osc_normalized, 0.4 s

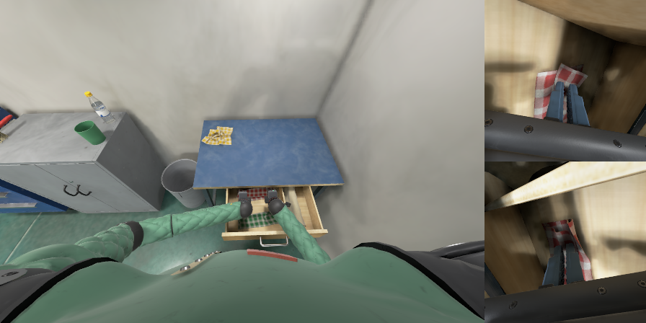R 558 -200 688, 69 0 -72, -72 0 -69, 5. L 554 -26 690, 67 2 -74, 74 -1 67, 7. Base. Camera 128 -5 1655, 59 -3 -81, -5 -100 0

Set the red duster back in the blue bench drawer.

[0.010, 0.001, 0.007, 0.002, -0.005, 0.000, 0.86, 0.008, 0.003, 0.001, 0.000, -0.011, -0.003, 0.85, 0.000, 0.000, 0.000]
